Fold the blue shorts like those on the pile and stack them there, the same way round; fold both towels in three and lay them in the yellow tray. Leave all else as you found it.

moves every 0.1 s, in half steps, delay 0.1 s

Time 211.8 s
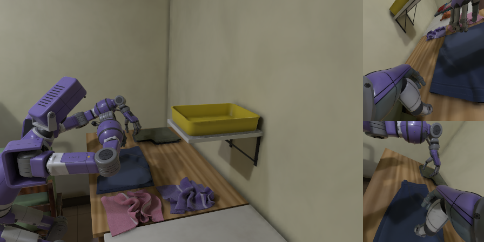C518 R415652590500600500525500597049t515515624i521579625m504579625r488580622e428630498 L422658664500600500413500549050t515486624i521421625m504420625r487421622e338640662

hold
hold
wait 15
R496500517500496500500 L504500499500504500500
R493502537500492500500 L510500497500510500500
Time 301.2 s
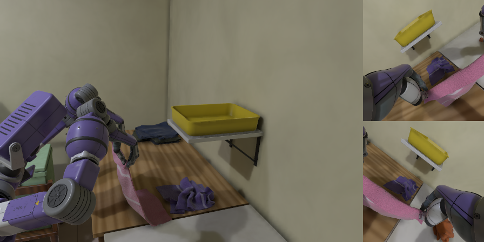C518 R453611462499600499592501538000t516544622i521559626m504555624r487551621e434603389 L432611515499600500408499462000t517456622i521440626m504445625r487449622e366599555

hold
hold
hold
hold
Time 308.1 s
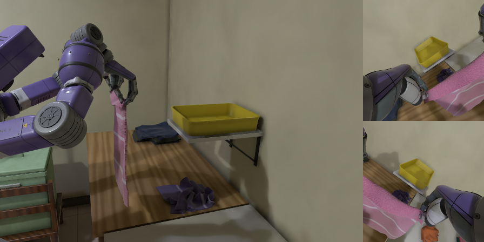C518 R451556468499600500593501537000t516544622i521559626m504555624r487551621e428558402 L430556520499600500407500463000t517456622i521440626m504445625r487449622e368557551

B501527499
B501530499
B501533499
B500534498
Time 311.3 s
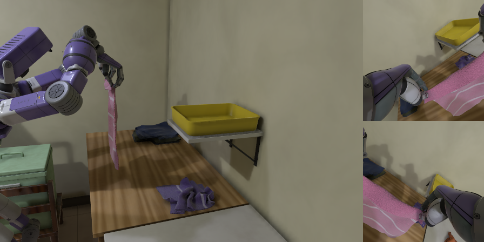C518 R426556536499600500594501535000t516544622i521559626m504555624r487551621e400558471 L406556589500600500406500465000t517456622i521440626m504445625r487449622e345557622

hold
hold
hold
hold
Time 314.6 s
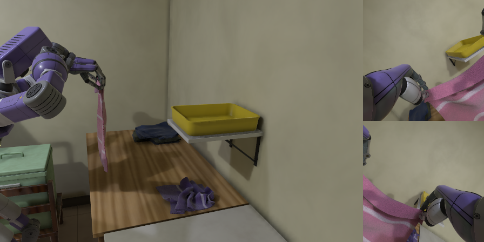C518 R412559533544588517583453531000t516545622i521560626m504555624r487551621e395554450 L393559586541590515416543468000t519455622i522439627m504447624r487450622e324555635

hold
hold
hold
hold
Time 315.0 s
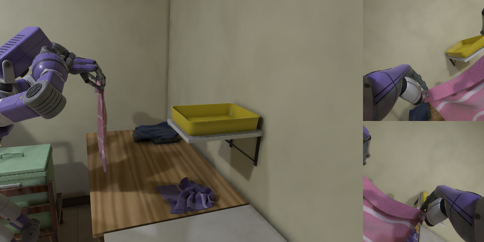C518 R412559533544588517583453531000t516545622i521560626m504555624r487551621e395554450 L393559586541590515416543468000t518455622i522439627m503447624r487450622e324555635

hold
hold
hold
hold
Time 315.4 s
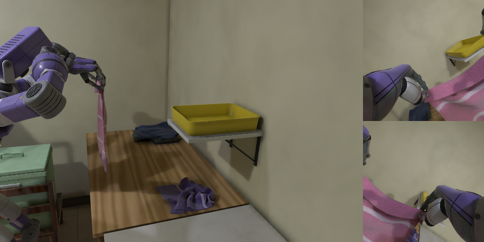C518 R412559533544588517583453531000t516545622i521560626m504555624r487551621e395554450 L393559586541590515416543468000t518455622i522439627m503447624r487450622e324555635

hold
hold
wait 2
R500506498498500502500 L498506500498500502500
R498514498499500506500 L496514499499500504500
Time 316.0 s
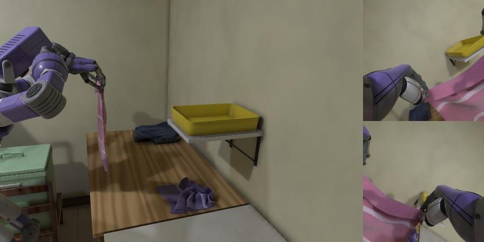C518 R412559533543589516583454532000t516545622i521560626m504555624r487551621e395554450 L393559586540590515416543468000t518455622i522439627m503447624r487450622e324555635

R496522499497500509500 L494522499497500507500
R496528499496500511500 L493528497497500509500
R493532497494500513500 L491532497496500511500
R493532497494500515500 L491534497496500513500
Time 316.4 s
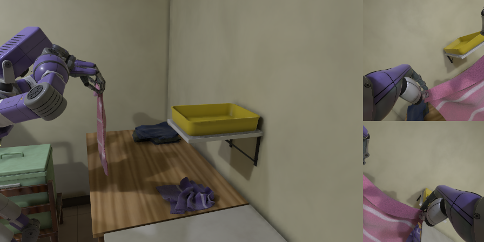C518 R411564532538591514586460532000t516545622i521560626m504555624r487551621e395556450 L391564586536592513414538467000t518455622i522439627m503447624r487450622e324556636

R493532497494500515500 L492534499496500513500
R496534499496502515500 L491534497496500513500
R496532499496500513500e499504494 L493530497496500511500
R496526499496500511500e497496490 L494526499495500509500
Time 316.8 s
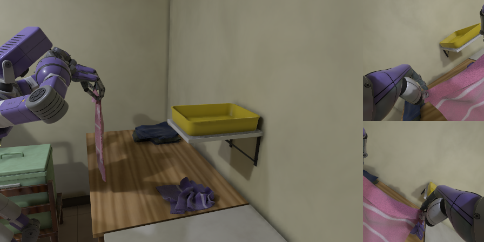C518 R409571532528595511589470533000t516545622i521560626m504555624r487551621e396558451 L389571585527596511411529466000t518455622i522439626m503447624r487450622e324559636

R495516497497500509500e495492491 L496520499497500507500
R496512499497500507500e495490493 L496514499499500504500
R500508500e497496496
R500502500 L500502500500500502500
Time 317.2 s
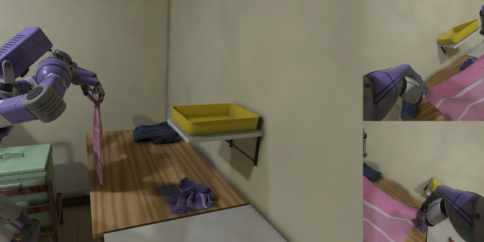C518 R408575531523597508591476534000t516545622i521560626m504555624r487551621e395557449 L388575585523597509409525466000t518455622i522439626m503447624r487450622e324560637

hold
hold
hold
hold
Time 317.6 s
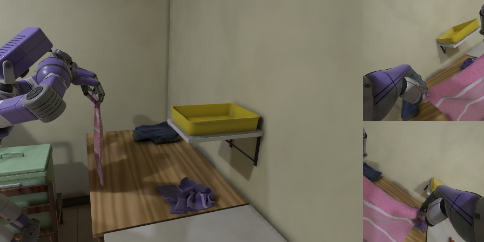C518 R408575531523597508591476534000t516545622i521560626m504555624r487551621e395557449 L388575585523597509409525466000t518455622i522439626m503447624r487450622e325561637

hold
hold
hold
hold
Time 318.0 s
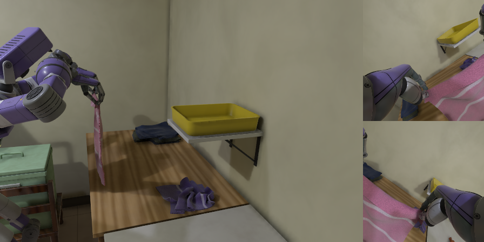C518 R408575531523597508591476534000t516545622i521560626m504555624r487551621e395557449 L388575585523597509409525466000t518455622i522439626m503447624r487450622e325561637

hold
hold
hold
hold
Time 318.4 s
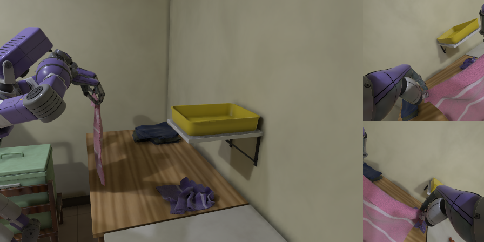C518 R408575531523597508591476534000t516545622i521560626m504555624r487551621e395557449 L388575585523597509409525466000t518455622i522439626m503447624r487450622e325561637

hold
hold
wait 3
R498500510 L498500510
R495500523 L495500521498500502500e474502514
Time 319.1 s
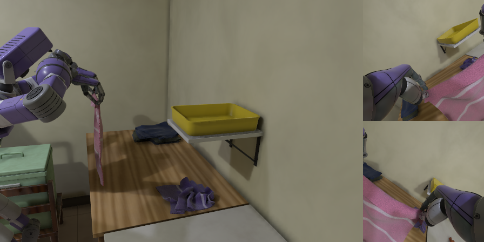C518 R408575531523597508591476534000t516545622i521560626m504555624r487551621e395557449 L388575585523597509409525466000t518455622i522439626m503447624r487450622e325561637

R497502535500500502500 L497500533
R502504540498500502500 L502502540498500502500
R514512540499500504500 L514512540499502504500
R524516537 L524516537
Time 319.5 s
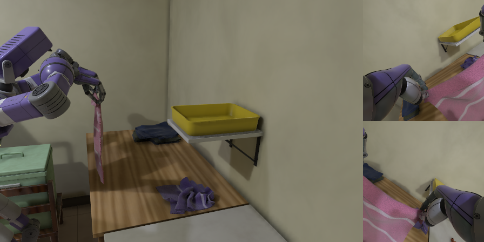C518 R408575538522597508591477534000t516545622i521560626m504555624r487551621e397555456 L388575591522597508409523466000t518455622i522439626m503447624r487450622e319562639

R533524531498500502500 L531524530498500502500
R538526525498500502500 L538526525498500502500
R539526518499500504500 L541526520499500504500
R541526516499500504500 L543526516499500504500
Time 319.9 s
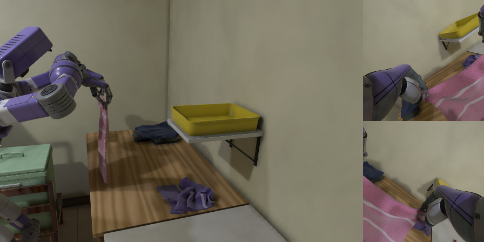C518 R414580544519598507592479534000t516545622i521560626m504555624r487551621e399558461 L394580598519598507408520466000t518455622i522439626m503447624r487450622e318566641

R543526516499500504500 L543528514499500504500
R541526516 L541528516499500504500
R541530516501500504500 L539530514
R539534514 L537532515498500502500
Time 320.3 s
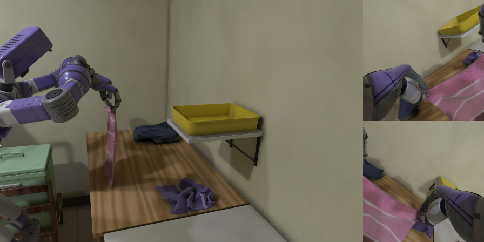C518 R422585548516598506592483535000t516545622i521560626m504555624r487551621e400562463 L403585601516599506408517466000t518455622i522439626m503447624r487450622e322569640

R536534513498500502500e503514508 L536534513498500502500e512508496
R536534513498500502500e503512510 L537536515
R536536513e504514512 L536536513500500502500
R537536515 L536536513
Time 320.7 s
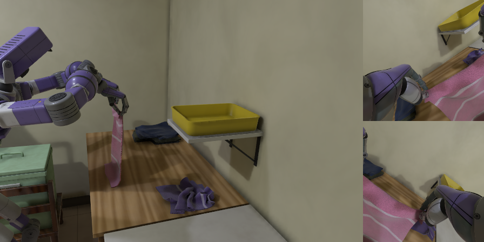C518 R430592550514599505593485535000t516545622i521560626m504555624r487551621e401565465 L410592604514599505407515466000t518455622i522439626m503447624r487450622e324571639

R537536515 L536534513
R534536513 L534536513
R534536513500500500500 L534536513
R534536513 L534536513
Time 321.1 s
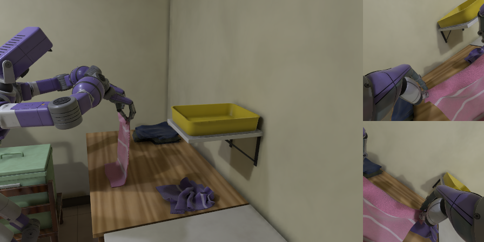C518 R438600553513599505593486534000t516545622i521560626m504555624r487551621e402570468 L418600606513599505407514466000t518455622i522439626m503447624r487450622e328575637

R534536513 L534536513
R534536513 L534536513
R530530512 L530532512
R526526510 L526528510
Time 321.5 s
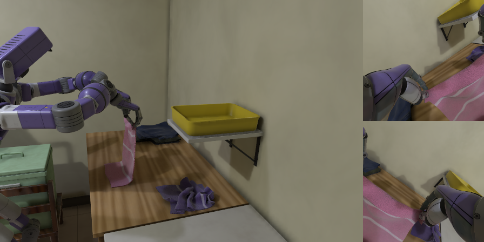C518 R445607556513599505593486535000t516545622i521560626m504555624r487551621e403574471 L425608609513599505407514466000t518455622i522439626m503447624r487450622e331579636

R519520507 L519520507
R513514504 L513514504
R507508503 L507506503
hold
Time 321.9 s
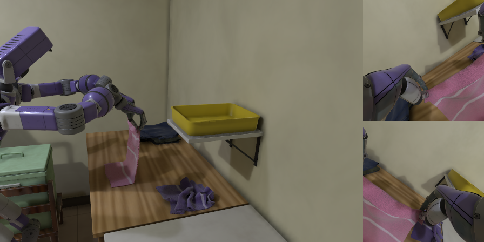C518 R449612558513599505593486535000t516545622i521560626m504555624r487551621e403576473 L429612611513599505407514466000t518455622i522439626m503447624r487450622e333581634

L500500500
hold
hold
hold
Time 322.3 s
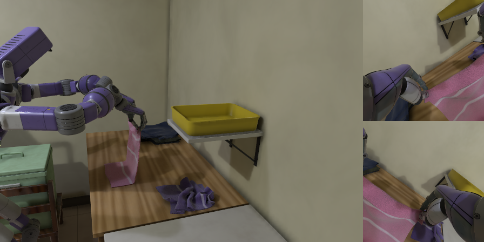C518 R450612558513599505593486535000t516545622i521560626m504555624r487551621e403577473 L430613611513599505407514466000t518455622i522439626m503447624r487450622e334581634

hold
hold
hold
hold
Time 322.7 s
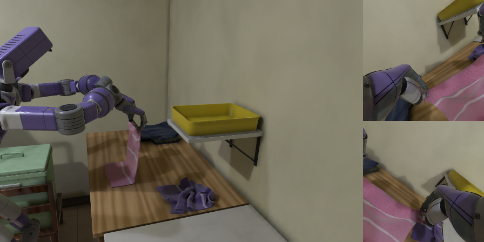C518 R450612558513599505593486535000t516545622i521560626m504555624r487551621e403577473 L430613611513599505407514466000t518455622i522439626m503447624r487450622e334581634

hold
hold
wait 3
R506508501 L506508501500500498500
R514516502501500496500 L513516504501500496500
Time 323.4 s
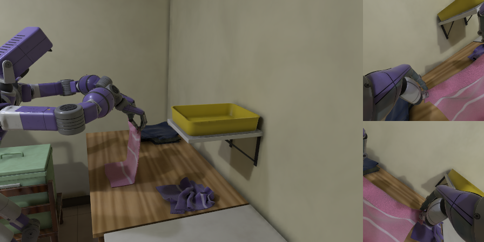C518 R450612558514599505593486535000t516545622i521560626m504555624r487551621e403577473 L430613611513599505407514466000t518455622i522439626m503447624r487450622e334581634

R523524505503500493500e500508502 L521524505501500494500
R529528506503500491500 L525528506503500493500
R531532507503500491500 L529534508503500491500
R532538509505500491500 L532536509502498490500e509516493
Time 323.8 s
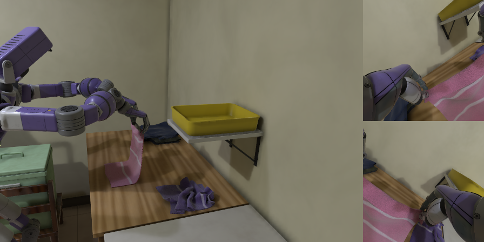C518 R454617559517598506592481534000t516545622i521560626m504555624r487551621e403578474 L434617612517598506408518466000t518455622i522439626m503447624r487450622e335584633

R534536509504500489500 L532536509504498489500
R533538507504500489500 L532536509504500489500
R534538509504498489500 L531540507504500489500
R534538509504498489500 L532538509504500489500
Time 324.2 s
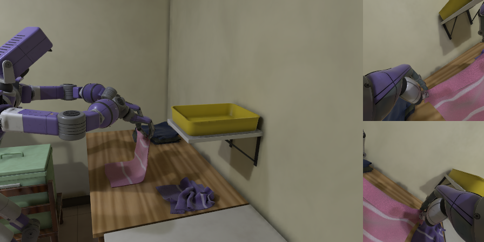C518 R461624561524597509591474534000t516545622i521560626m504555624r487551621e403584476 L440624614524597509410525466000t518455622i522439626m503447624r487450622e337588631

R534536509502500490500 L532538509504500489500
R533540507502500490500 L532538509502500490500
R534538509505500491500 L532536509502500490500
R534538509505500491500e497522521 L532538511504500489500
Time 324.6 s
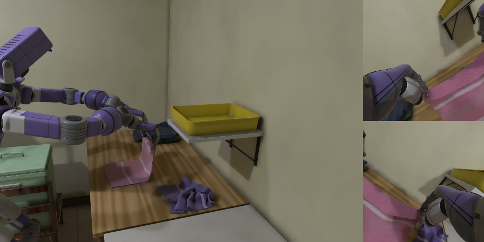C518 R469632563531594511588467534000t516545622i521560626m504555624r487551621e403589479 L447632616531595511412533467000t518455622i522439627m503447624r487450622e339593628

R534536511504500489500e496520525 L534538511505500491500
R534536511504500489500 L534538511503500491500
R534536511504500489500 L534534511502500490500
R534538511503500491500 L532538511504500489500
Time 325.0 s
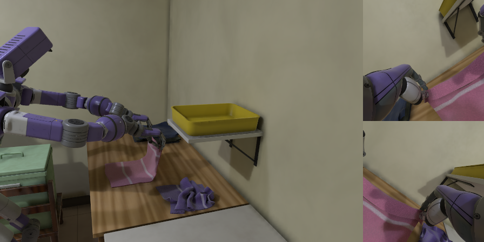C518 R476640565537592514586460533000t516545622i521560626m504555624r487551621e402594484 L455640618537592513414539467000t518455622i522439627m503447624r487450622e343598624

R532538511505500491500 L534538511504500489500
R532538509504500489500 L532540511504498489500
R532540509504500489500 L530540510504498489500
R530540510504502489500 L528540510505500491500
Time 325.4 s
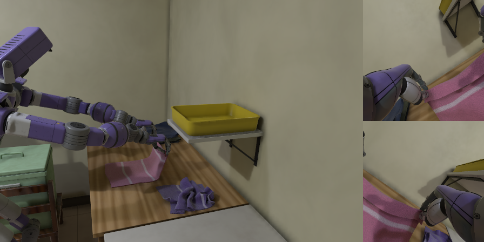C518 R483648567543589517583454532000t516545622i521560626m504555624r487551621e399600491 L462648621543589516417546468000t518455622i522439627m503447624r487450622e347604617

R526544508502502490500 L526544510503500491500
R521544507503500491500 L522544509503500491500
R508540501502500498500 L509540503501500496500
R493534495498500502500 L493532497500500502500
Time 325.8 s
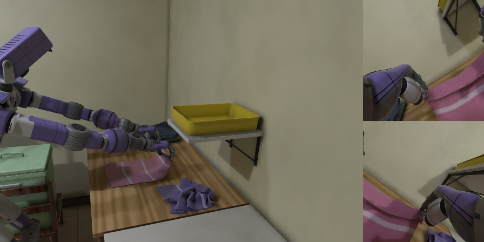C518 R489656569549585519580448530000t516545622i521560626m504555624r487551621e394606504 L467657623548586518420552469000t518455622i522439627m503447624r487450622e352609608

R478520487495500509500 L474520490497500509500e485500524
R465514483496500513500 L461514486496500513500e474492542
R459514480494500517500 L457512484492500517500e474490542
R457518482493500519500e519490451 L459518484491500520500e481490533
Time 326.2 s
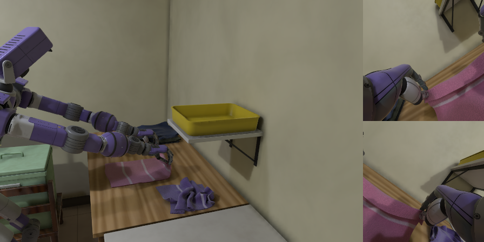C518 R485662567544588517582453531000t516545622i521560626m504555624r487551621e394608499 L463662621545588517418548469000t518455622i522439627m503447624r487450622e350610610

R461520486491500520500 L461522486493500521500
R463524485491500522500 L462524488493500521500
R466526487491500522500 L466526487491500522500
R470528486491500522500 L470528488491500522500
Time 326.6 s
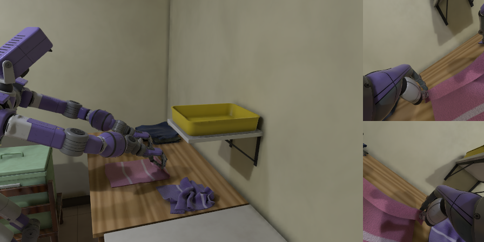C518 R476666564531594512588466533000t516545622i521560626m504555624r487551621e397606491 L454666617531594512412533467000t518455622i522439627m503447624r487450622e346609616

R470532490491500522500 L472532486491500522500
R474536490493500521500r500499500 L472534490493500521500
R476534491494500517500 L476534491494500517500
R481528493494500515500 L480530491494500515500
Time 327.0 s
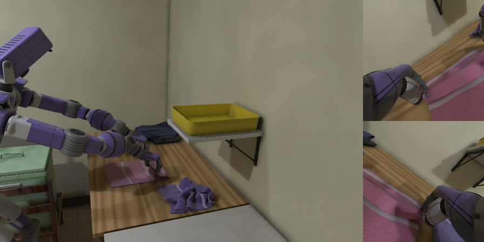C518 R469674561515599506592484535000t516545622i521560626m504555624r487551621e397607491 L447674615515599506408516465000t518455622i522439627m503447624r487450622e346608616

R485520494496500511500 L485522492496500511500
R489516496497500509500 L489514496497500509500
L494508499
hold
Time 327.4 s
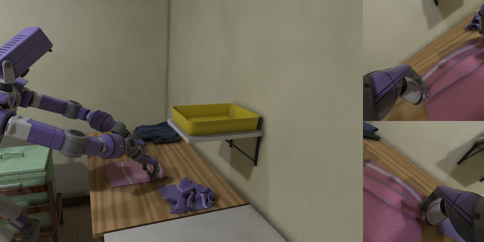C518 R466678559508600504593491535000t516545622i521560626m504555624r487550621e396608491 L444678613508600503407509464000t518455622i522439626m503448624r487450622e346609616

hold
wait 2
R500506500497500505500 L502506502497500505500
R500512500495500509500 L502510502495500509500
R502512502494500511500 L502510500496500511500
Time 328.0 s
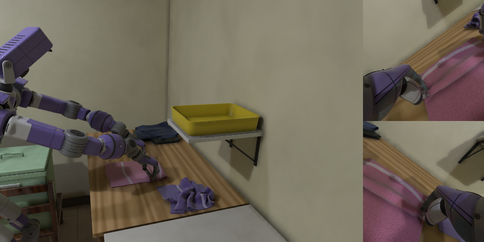C518 R465679559507600503593493535000t516545622i521560626m504555624r487550621e396608492 L443679613507600502407507464000t518455622i522439626m503448624r487450622e347609615

R502510502496500511500t506535478 L502508500498502510500
Rt504526486i499477490m501492496r500502500 L500506500t501473485i498525490m501507496r500498500
Rt501508497i500488496m501498499r500505500 Lt498492497i499513496m501500499r500495500
Rt499493502i500496499m500502501r500507500 Lt497507502i500505499m501496501r500493500
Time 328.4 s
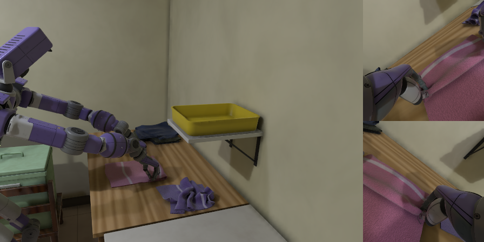C518 R465680559500600500594500535000t516545622i521560626m504555624r487551621e395608498 L444680613501600500406501465000t518455622i521439626m503448624r487450622e349608612

Rt499491502i499497499 Lt497509502i501505499m501495501r500494500
Rt498491503i499496499 Lt496509502i500505498
Rt499491502i499498499m500504500r500503500 Lt497508501m500497500r500497500
R498502498t499492501i499500499m500505500r500503500 L498504498t498507500i499500498m500497500r500497500
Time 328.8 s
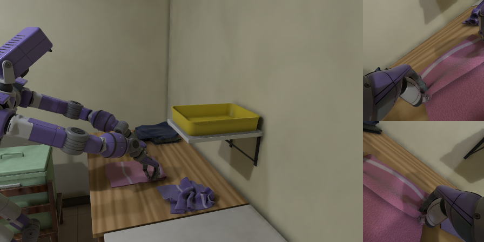C518 R465680560500600500594500535004t515538624i522558626m504556625r487557621e395608498 L444680613500600500406500465006t516463624i522442626m504443625r487443622e349608612

R496502499m500503500r500502500 L495502497t498506500i499499499m500497500
R493502497t500492499i499505499m500504500r500504500 L493502497t499507500i499495500m500494501r500496500
R493500497t500494500r500503500 L494502499t499507500i500495500m500494500r500496500
R495502497t501492500i500508500m500506501r500505500 L494502499t500508500i500492500m500492500r500494500
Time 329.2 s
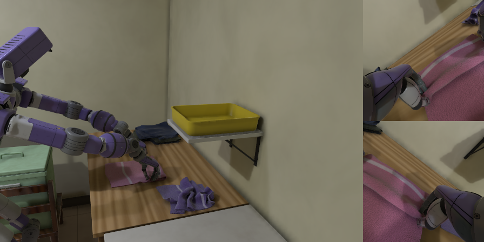C518 R464681559500600500594500535014t514531625i520559625m504561625r487561621e395608496 L443680613500600500406500465014t514469624i521441625m504440625r487440622e349609613

R495502497t501493500i500507500m500505500r500504500 L494502499i500493500m500493500
R494500499t501493499i500509500m500505500r500505500 L494502499t501507500i500491501m500491501r500495500
R494500499i500508501m500504500r500504500 L494500499t501508500i500491501m500491501r500495500
R496500499t500499500i501509501m500506500r500505500 L494500499t501508500i500491501m500491501r500495500
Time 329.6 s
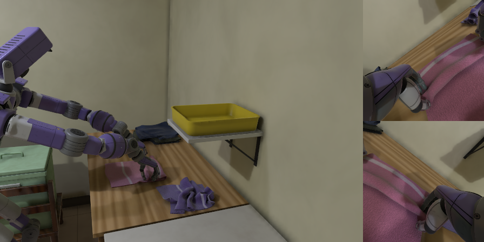C518 R463681559500600500594500535030t515522624i520567624m504567625r487566621e396608494 L442681613500600500406500465029t514476624i521433624m504432625r487434622e348609614

R495502497t500499501i501509501m500507500r500506500e505492493 L495502497t501508500i500491500m501491500r500495500
R493500497m500504500e505492493 L495502497i500492500r500496500e501494504
R494500499t500498500i500507500m500504500r500505500 L495502497t501506500i500491500m501493500r500495500
R494502499t500498500i500506500r500504500 L496500499m500495500
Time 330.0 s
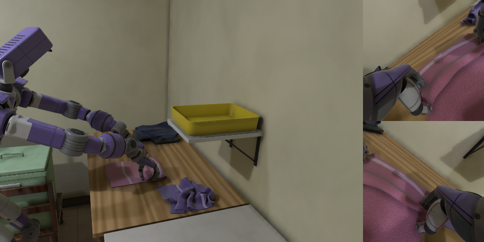C518 R462680558500600500594500535041t515520625i521578625m504574625r487573621e397607492 L440680612500600500406501465049t515485624i521422625m505421625r487427622e347608615

R495502497i500504500 L494502499t500492500i500502500m499501500r500501500
R495500497i500501500 L494500499t501475497i500513499m499508499
R496500499i500499500 L493502497t499497500i500502500m500502500r500499500
Ri500498500 Lt500499500i500501500m500501500r500498500
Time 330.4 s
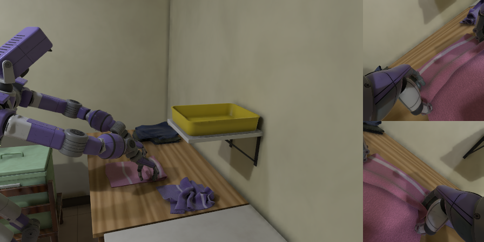C518 R461681558500600500594500535046t515518624i521582625m504576625r487577621e397607491 L439680612501600500406501465042t516479624i521423625m504421625r487426622e346608616

Rt500502500i500501500r500498500 Lt501490498i500508499m500505500r500503500
Rt500508499i500497500m500498500r500497500 Lt502476494i500514498m500508499
Rt501514498i500493500m500496500 Lt501485497i500509499m500505500
Rt501515497i500491499m500495499r500498500 Lt500497500i500504500m500503500r500505500
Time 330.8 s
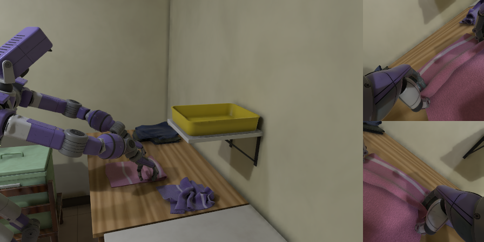C518 R460681558500600500594500535043t515520624i521581625m504576625r487575621e397607491 L439680612500600500406501465021t516465622i521431624m504427624r487428622e345608617

Rt500493501i500497500m500502500r500503500 Lt499506503r500505500
Ri500499500r500503500 Lt499506502i500500501r500505500
Ri500501501 Lt499505502r500503500
Lt500504501m500501500r500503500
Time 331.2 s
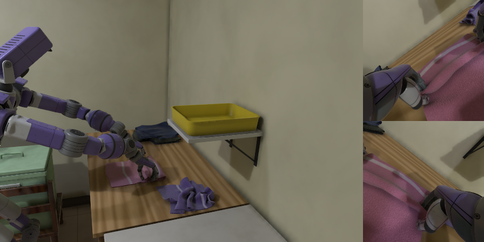C518 R460681558500600500594500535037t516523624i521575625m504575625r487576621e397607491 L439680611500600500406500465017t516464622i521434624m504430624r487433622e345608617

Lt500503501i500499500
Ri500501500 Lt500502501m500501501
Lt500502501
hold
Lr500501500
R500500498t500499500i500501500 L500500500
R500492498 L500492500t500503500i500497501m500499500r500497500
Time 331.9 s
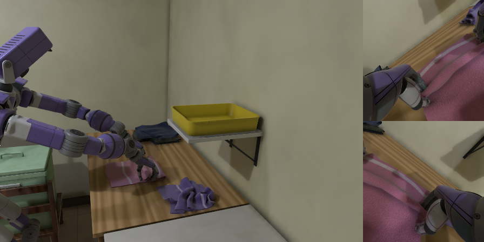C518 R460681558500600500594500535043t515518625i521576625m504576625r487577621e397607491 L439680611500600500406500465022t515469624i521434625m504431625r487436622e345608617

R500482500i500502500m500501500r500501500 L500482500t500504500i500498501m500501500r500496500
R500470500i500501500 L502470500t500511500i500492501m500495500r500489500
R500464500t500501500i500499500m500499500r500499500 L500462500498498502500t500505500i500498500m500499500r500495500
R498458500i500498500 L500456498t500508500i500494500m500495500r500492500
